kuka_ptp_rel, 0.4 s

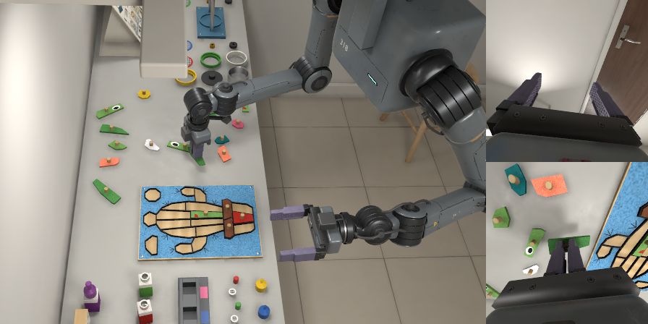R joints -5 0 0 98 3 -93 -5, 400 -254 73, 0 0 -100, -4 100 0, 11. L joints -36 14 22 137 -25 -7 29, 428 296 399, 97 -26 -3, 26 97 0, 94. Torso joints 573. Base. Camera 875 893 1470, -32 -57 -75, -91 40 8

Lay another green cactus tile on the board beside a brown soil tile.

R: PTP_REL {A1 5.76, A2 -0.26, A3 -12.37, A4 -6.19, A5 -9.85, A6 0.30, A7 -8.87}
R: GRIP(0.0)
